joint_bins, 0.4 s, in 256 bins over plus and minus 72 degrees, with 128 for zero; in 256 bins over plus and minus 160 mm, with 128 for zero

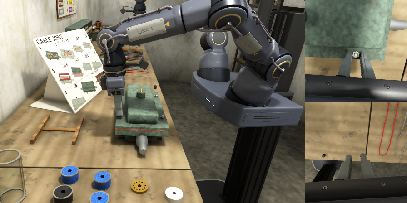R joints 7 13 -22 96 -14 63 -23, 392 -433 219, 0 0 -100, 0 -100 0, 18. L joints 15 56 32 72 -48 76 -161, 558 196 94, -14 2 -99, 16 99 0, 17. Torso joints 586. Base. Camera 655 908 427, -25 -89 -38, -97 24 9

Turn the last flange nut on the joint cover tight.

128 128 128 128 128 128 128 41 122 125 116 128 138 125 207 40 128 128 128 128
